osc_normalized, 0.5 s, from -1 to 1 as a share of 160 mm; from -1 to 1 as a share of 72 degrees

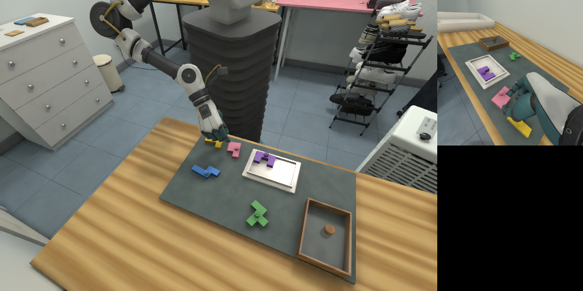R 293 -351 72, 27 36 -89, 80 -60 0, 13, tips 16 28 124, 15 67 125, 6 44 75, -10 40 66, -21 39 60. Base. Camera 632 -685 569, -49 43 -76, 69 73 -4

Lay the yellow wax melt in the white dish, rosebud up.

[-0.284, -0.100, -0.024, -0.054, 0.053, -0.190, 0.74, 0.000, 0.000, 0.000, 0.000, 0.000, 0.000, 0.000, 0.000, 0.000, 0.000, 0.000, 0.000, 0.000, 0.000, 0.000, 0.000, 0.000, 0.000]
